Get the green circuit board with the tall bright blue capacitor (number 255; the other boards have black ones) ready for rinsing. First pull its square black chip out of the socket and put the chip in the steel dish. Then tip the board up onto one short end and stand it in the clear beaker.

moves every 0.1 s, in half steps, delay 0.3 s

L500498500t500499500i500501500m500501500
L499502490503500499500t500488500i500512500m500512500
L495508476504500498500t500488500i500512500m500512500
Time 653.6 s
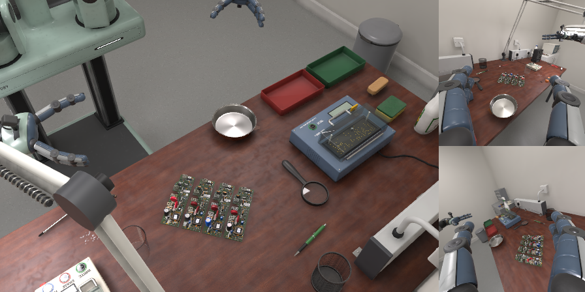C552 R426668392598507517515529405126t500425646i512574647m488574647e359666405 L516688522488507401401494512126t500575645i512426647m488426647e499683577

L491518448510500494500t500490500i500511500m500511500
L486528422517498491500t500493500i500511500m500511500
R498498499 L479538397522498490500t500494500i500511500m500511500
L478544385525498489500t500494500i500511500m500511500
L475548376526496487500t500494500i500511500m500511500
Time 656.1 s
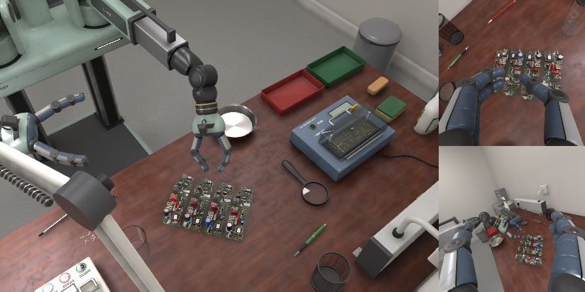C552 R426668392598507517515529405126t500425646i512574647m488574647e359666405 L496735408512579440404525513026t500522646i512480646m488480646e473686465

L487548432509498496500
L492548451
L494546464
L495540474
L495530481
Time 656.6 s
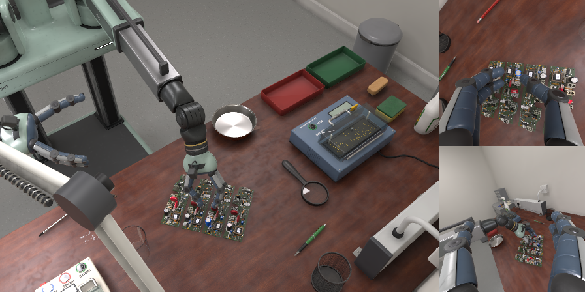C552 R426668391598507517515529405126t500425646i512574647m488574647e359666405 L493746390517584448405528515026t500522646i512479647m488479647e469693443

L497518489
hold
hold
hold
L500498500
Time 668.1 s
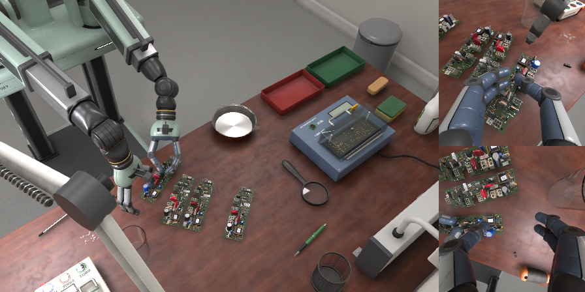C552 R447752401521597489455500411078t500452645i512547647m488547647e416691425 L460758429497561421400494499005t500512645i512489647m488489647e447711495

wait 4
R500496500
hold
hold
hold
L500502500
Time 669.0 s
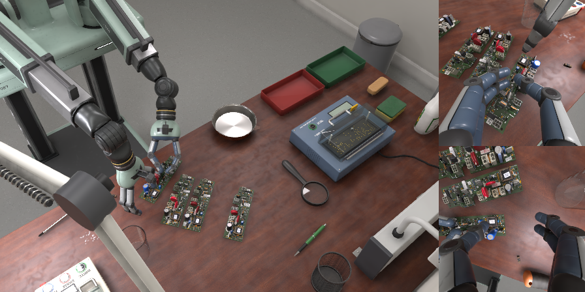C552 R448754402521597489455500411078t500452645i512547647m488547647e417692425 L460758429497561421400494499005t500512645i512489647m488489647e447711495

L500504500500498500500
L502510501
L502514501500498500500
L502518501
L502518501500498500500
L500514500
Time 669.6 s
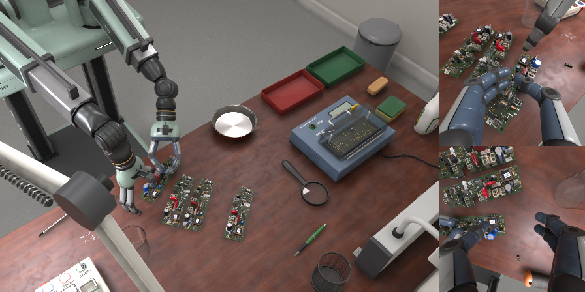C552 R448754402521597489455500411078t500452645i512547647m488547647e417692425 L460759429498561421400494498005t500512645i512489647m488489647e447712495

L500508500
L500504500
hold
hold
hold
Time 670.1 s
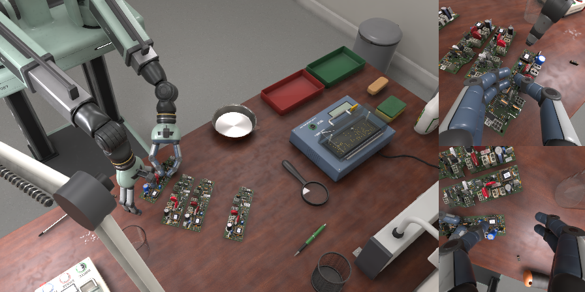C552 R448754402521597489455500411078t500452645i512547647m488547647e417692425 L461763429499561421400494498005t500512645i512489647m488489646e447715495

L500506500
L500512500
L499516502m500499501
L497520501m500498501
L497520501m500497502
L497522501
R501500498 Lm500496503
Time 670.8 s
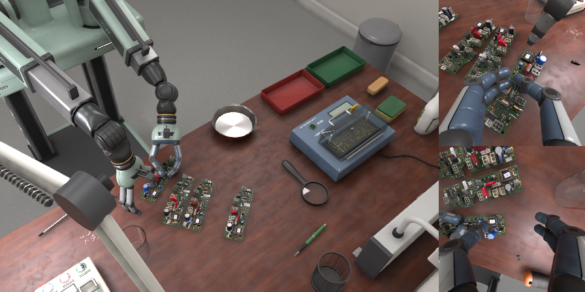C552 R448754402521597489455500411078t500452645i512547647m488547647e417692425 L461763429499561421400495497004t500512645i512489647m488491645e447715495

Lm500495503
Lm500494504
hold
Lm500493504
hold
R501502498 L496524500m500492505
R503508499
R504518498 Lm500491505
R505530499500498500500 Lm500490505
R505536499
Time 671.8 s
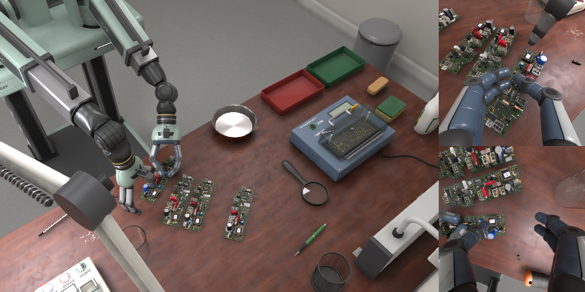C552 R447754402521597489455500411078t500452645i512547647m488547647e417692425 L461763429500560420400496497004t500512645i512489647m488492645e447716495

R505536499 Lm500489505
R504528498
R503520499 Lm500488505
R501512498 Lm500488506
L497526501m500487506
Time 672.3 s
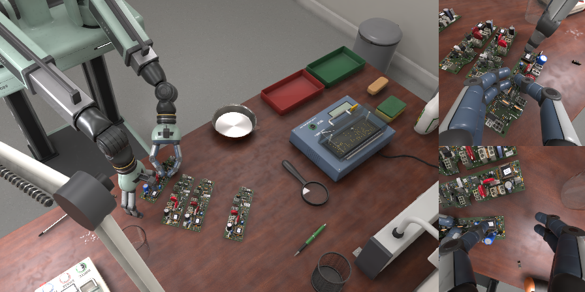C552 R448760402522597489455500410078t500452645i512547647m488547647e417697425 L461763429500560420400496497004t500512645i512489647m488491645e447715495

hold
L497524501
Lm500486506
hold
Lm500486506
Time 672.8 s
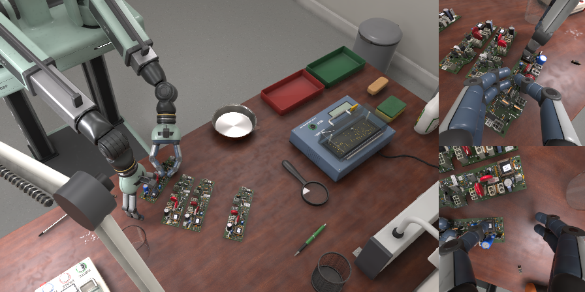C552 R448762402522597489455500410078t500452645i512547647m488547647e417699425 L461763430500560420400496497005t500512645i512489647m488491646e447715496

Lm500485506
R504502498
R505504496
L498526499m500484506
R504502498
hold
Lm500483506
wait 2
R501508498 Lm500482506
R501514498
R501520498
R501520498
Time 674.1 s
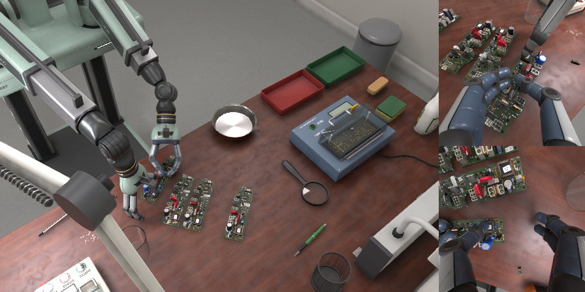C552 R449762402522597489455500410078t500452645i512547647m488547647e418699425 L461763430500560420400496497005t500512645i512489647m488490646e447715496

R503520499t500500501 Lm500482505
hold
R503516499
Lm500482506
R504514500t500500501
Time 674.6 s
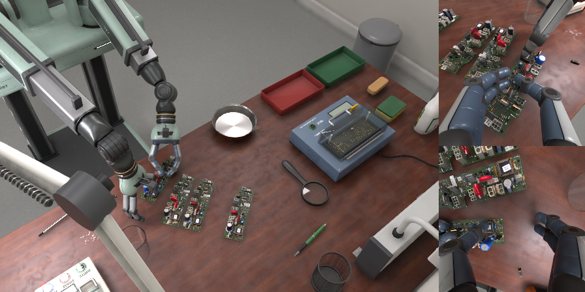C552 R448763402523597490456502410078t500452645i512547647m488547647e417700424 L460763430499560420400496497005t500512645i512489647m488489646e447716495

R505514503
R508514507
R507514509496500502500t500500501
R508514510
R508514510t500497501
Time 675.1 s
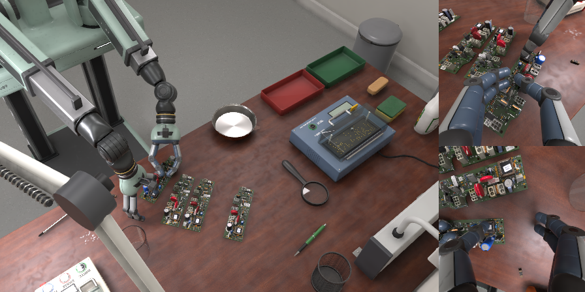C552 R449763402523597491456502410076t500453645i512547647m488547647e417700424 L460763429499560420400496497006t500512645i512489647m488489646e447716496

Rt500495501
Rt500493501
Rt500491501
Rt500490501
Rt500488500 Lm500482507
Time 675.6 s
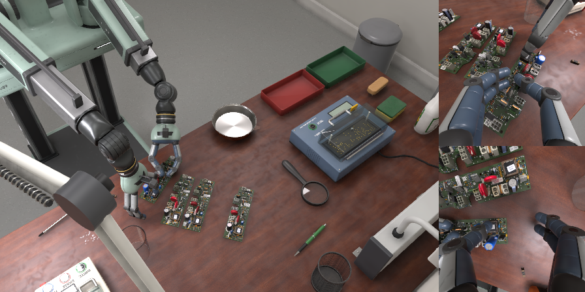C552 R449763403523597490456502410072t500458646i512547647m488547647e417700425 L460763430499560420400496497006t500512645i512489647m488489646e447716496

Rt500487500
Rt500486500
Rt500486500
Rt500485499
Rt500484499 Lm500481506
R505516503t500483499
R504514500t500483499
R502514497t500483499
R501514494t500483499
R500514493t500484499
R499514490
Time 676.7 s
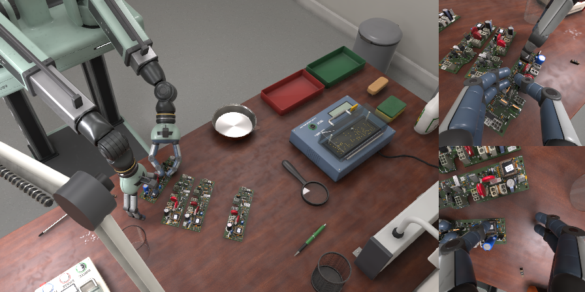C552 R449763402523597490456501410076t500453645i512547647m488547647e417700425 L460763430500560420400496497005t500512645i512489647m488489647e447715496

R499514490
R497514489t500490499
R497514489t500493499 Lm500480505
R497514489t500496500
R497512489t500499500 L501526498
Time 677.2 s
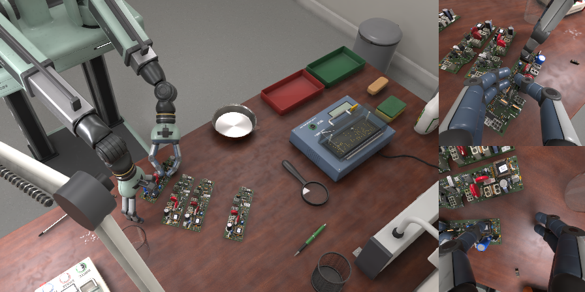C552 R448763400523597490456502410085t500444645i512547647m488547647e416700423 L460763430499560420400496497005t500512645i512489647m488489647e447715496

R500512493t500503501
R500514496t500507501
Rt500510501
Rt500512502
R500514496t500514502
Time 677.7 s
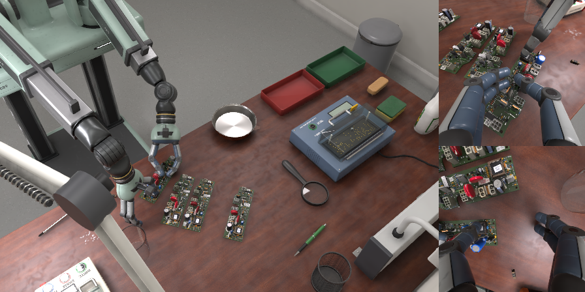C552 R447764399524597491456502410090t500440644i512547647m488547647e416700421 L460763430499560420400496498006t500512645i512489647m488489646e447715496

Rt500516502
Rt500518501 Lm500481506
Rt500520501
Rt500522501
Rt500523501
Rt500525500
Rt500526500
R497512489t500527499
R495510485t500529499
R495508485t500530499
R494504483t500531499
R494502483t500532498
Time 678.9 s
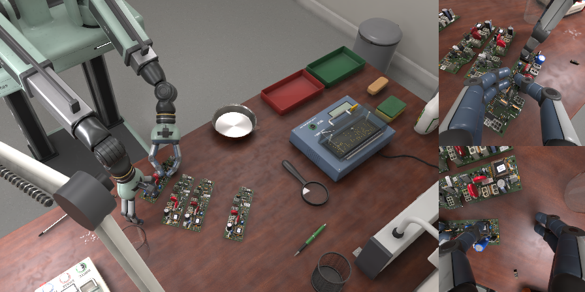C552 R448764400524597492456503410085t500444645i512547647m488547647e416700421 L460763430499560420400495498006t500512645i512489647m488489646e447716495

R493500480t500533498 Lm500480507
R492498482t500533497
R492496482
Rt500531497
Lm500478506
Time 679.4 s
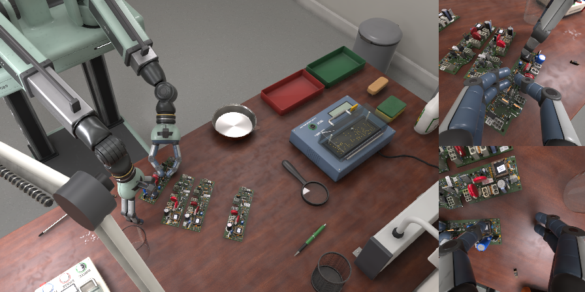C552 R447763399523597491456502410081t500448646i512547647m488547647e416700421 L460763429499560420400495498005t500512645i512489647m488490647e447715495

hold
Rt500531496 Lm500477505
hold
Lm500476505
hold
hold
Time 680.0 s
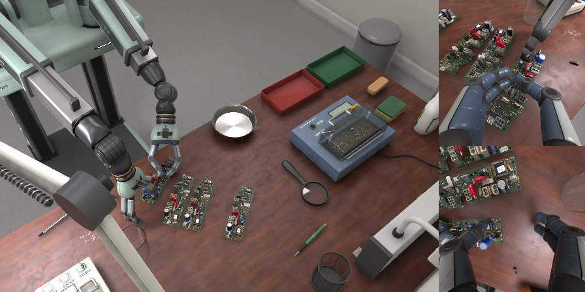C552 R447762400523597491456502410080t500449646i512547647m488547647e416699422 L460763429499560420400495498005t500512645i512489647m488490647e447715495

R494502483t500531496
R495502485 Lm500476505
R497500489
R499500495t500531496
R499496497 L503518502m500476505
R499494497t500516499i500494500m500494500 L503508502
R498488496t500502500i500488500m500488500 L503488502m500476506
R499482497t500499500i500488500m500488500 L503468499
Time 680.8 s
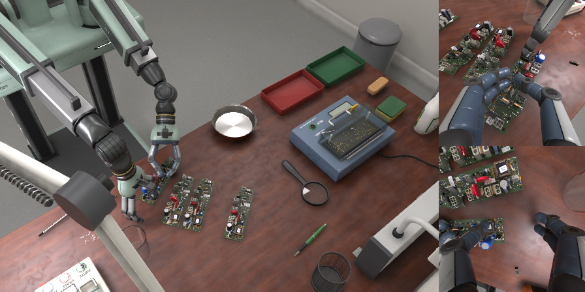C552 R448762401523597491456502410076t500454646i512547647m488547647e417699423 L460763429499560420400495498005t500512645i512489647m488490646e447715495

R500478500499500502500t500498499i500488500m500488500 L505446499m500480504
R501482505500500504500i500488500m500488500 L505432499m500497500
R504488509501500505500i500488500m500488500 L516428509m500516496
R506494510501500505500i500488500m500488500 L531428523m500520495
R507498511503500506500i500488500m500488500 L556430540
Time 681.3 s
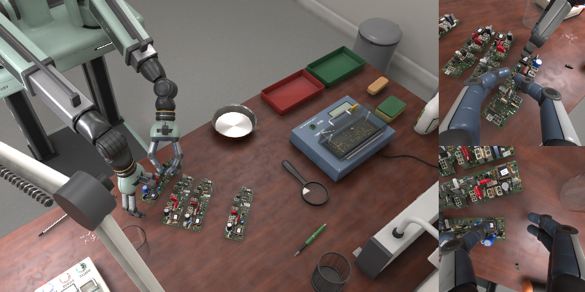C552 R448759401522597490456500410062t500453646i512533647m488533647e417697424 L460757429499561421400494498016t500512645i512489647m488468652e447711495

R506500513503500506500i500487500m500487500 L577430555t500506500i500493500m500501498
R507500511503500506500t500507500i500497499m500497499 L589436569504500498500t500518500i500481500m500485499
R506500510502500508500t500521498i500491496m500491496 L592444580508498495500t500521500i500479500m500481500
R506500510502500508500t500510500i500496500m500496500 L592456589514498492500
R506502510503500506500t500512500i500497501m500497501 L589468597519496491500
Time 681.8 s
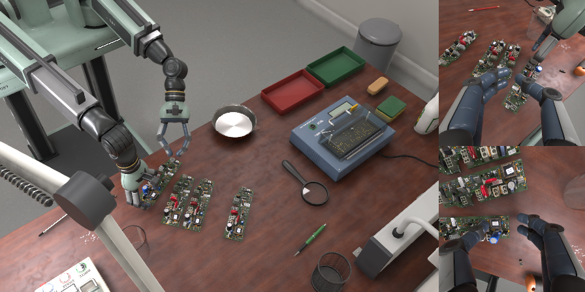C552 R449758403517598491456500410043t500454645i512514647m488514647e420695425 L472741437499562421400495497019t500519646i512482647m488482647e455697502

R505502512503500506500t500511501 L586476602523496488500
R505500512503500506500 L581478606527494486500
R506500513503500506500t500511500 L577480610527494486500
R506500510503500506500t500512500 L573480613527494486500
R506500510502500508500t500509499i500498499m500498499 L571482612527494486500
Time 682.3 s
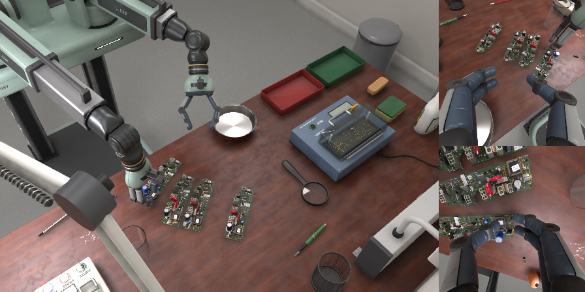C552 R450759406512599493456499410018t500475645i512510646m488510646e424695426 L491734458505572430400502495049t500534646i512467647m488467647e467687514

R506500510t500513494i500488495m500488495 L569482611528494484500
R507500511501500505500t500504500i500500501m500500501 L573482608530494485500
R505500512503500506500t500506498i500496499m500496499 L577480606530494485500
R506500510503500506500t500498503i500506502m500506502 L580480605530494485500
R506500510502500508500 L581482606528494484500
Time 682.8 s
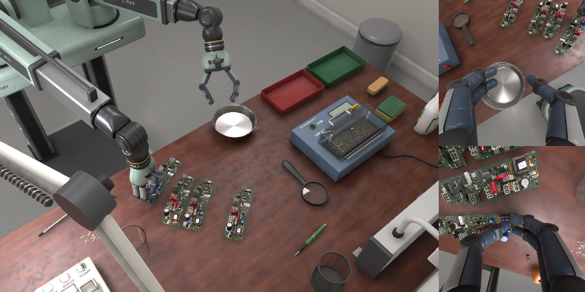C552 R452759408507600495456498410000t500491642i512504644m488504644e428695427 L507730482516583446401514492050t500534646i512467647m488467647e474679524

R506500510502500508500 L582482604527494486500
R506500510503500506500 L581482603527494486500
R506500510503500506500 L577482599527494486500
R504502509 L571482593526494487500
R503504506502500504500 L557486576521496489500
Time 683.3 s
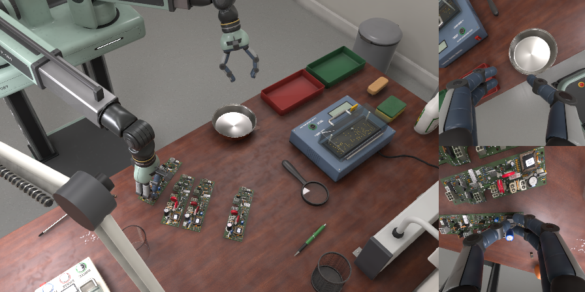C552 R453759410502600497456498410004t500489645i512510646m488510646e432695428 L525727505527589464404526492050t500534646i512467647m488467647e484673533

R502504504501500503500 L542490555514496492500
R501506503 L524494530510498494500
hold
R498504499
R498502499
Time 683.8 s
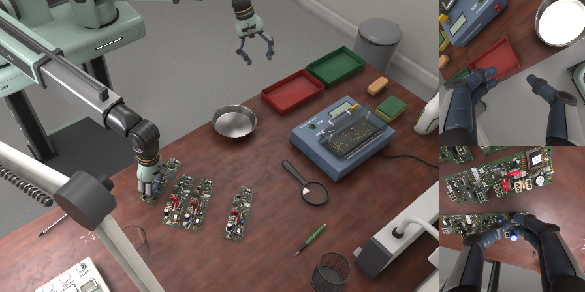C552 R454760412499600498456497410004t500489645i512510646m488510646e434695428 L536724520534591477406534494050t500534646i512467647m488467647e491671538

hold
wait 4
R497498501 L498498499
hold
hold
R498498499 L498498499
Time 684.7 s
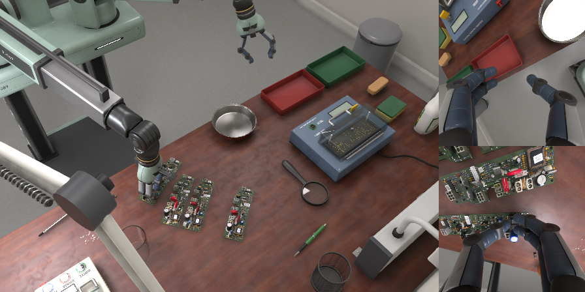C552 R453761412499600498456497410004t500489645i512510646m488510646e434696428 L537724520535591479406534494050t500534646i512467647m488467647e491670538

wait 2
R499498497
R499500495503502499500
R498502492
R497502489503504499500
R496504491
R498504492503502499500
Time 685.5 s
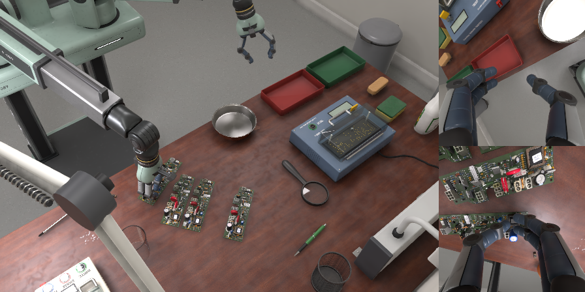C552 R453761411499600499455498411004t500489645i512510646m488510646e434696427 L537724520535591479406534494050t500534646i512467647m488467647e491670538

R499504495
hold
hold
hold
R498500499
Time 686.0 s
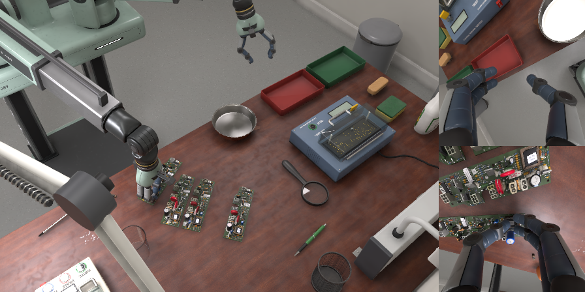C552 R453762410499600500454500411004t500489645i512510646m488510646e434697425 L537724520535591479406534494050t500534646i512467647m488467647e491670538

R498502499
R498506499
hold
R500502500
hold
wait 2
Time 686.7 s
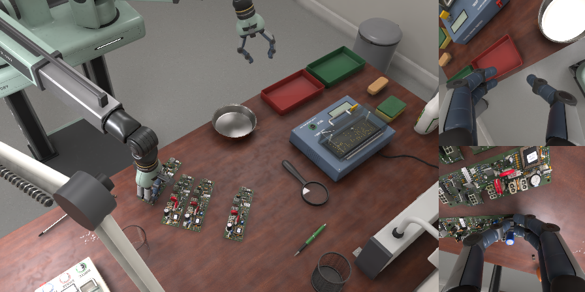C552 R453762410499600500454500411004t500489645i512510646m488510646e433698425 L536724520535591479406534494050t500534646i512467647m488467647e491670538

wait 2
Rt500504500i500496500m500496500
hold
R498502499t500502500i500496500m500496500
R498504499i500500499m500499500
Rt500504498i500499499m500497498
R498502499t500507497i500497498m500495497
Rt500508496i500495498m500494497
R498502499
hold
Ri500499500
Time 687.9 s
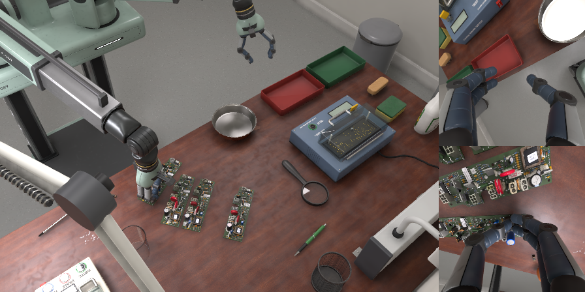C552 R453762410499600500454500411000t500492645i512505645m488509646e434698425 L537724520535591479406534494050t500534646i512467647m488467647e491670538

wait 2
R498498499
hold
R498496499
R500492500
R500488500
R500484500
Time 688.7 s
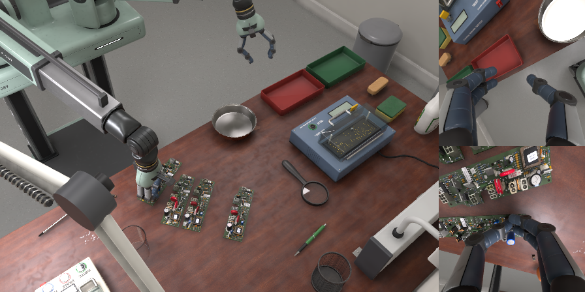C552 R453762410499600500454500411000t500492645i512503644m488509647e433697425 L537724520535591479406534494050t500534646i512467647m488467647e491670538

R500480500
R500476500
R500480500
hold
R498496499
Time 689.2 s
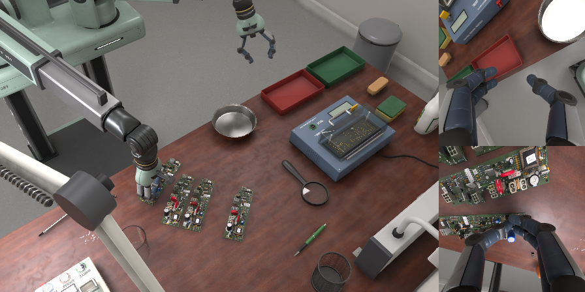C552 R453760410499600500454500411000t500492644i512503644m488509647e433695425 L537724520535591479406534494050t500534646i512467647m488467647e491670538

hold
hold
R500494500
R500486500
R501472503
R502462504
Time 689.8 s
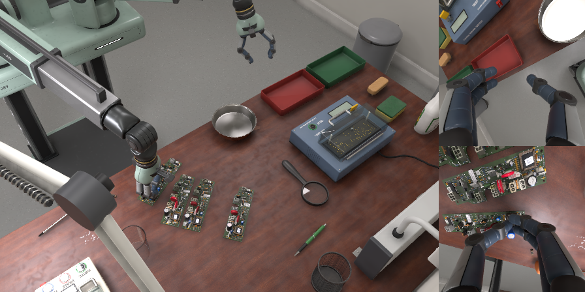C552 R453758410499600500454500411000t500492644i512503644m488509647e433694425 L537724520535591479406534494050t500534646i512467647m488467647e491670538

R508456510499500497500
R515458518498498496500
R530464536498494492500
R546470552497492489500
R559480570496488486500
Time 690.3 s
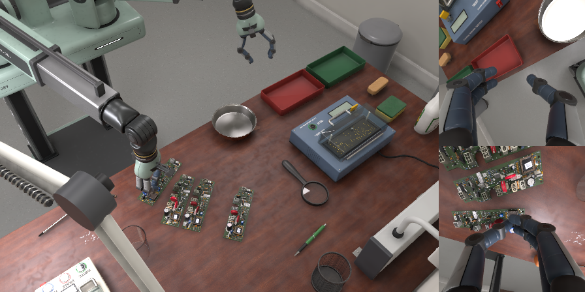C552 R454751411500600500454500411000t500492644i512503644m488510647e434688427 L537724520535591479406534494050t500534646i512467647m488467647e491670538

R568486582494486483500
R574490588495486481500
R577490590494484478500
R577490590494484478500
R576490591494484478500
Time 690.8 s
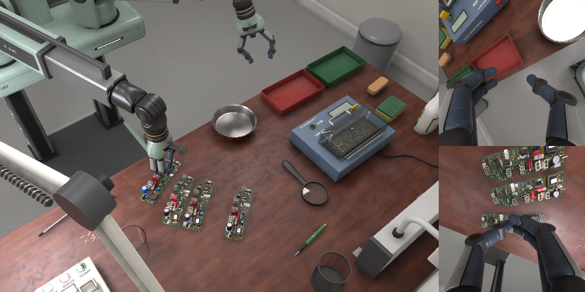C552 R466747426510599497462501408000t500492644i512503644m488510647e438685440 L537724520535591479406534494050t500534646i512467647m488467647e491670538

R576490591493484480500
R576490591495484481500
R577490590495484481500
R577490590496484479500
R575492589494486478500
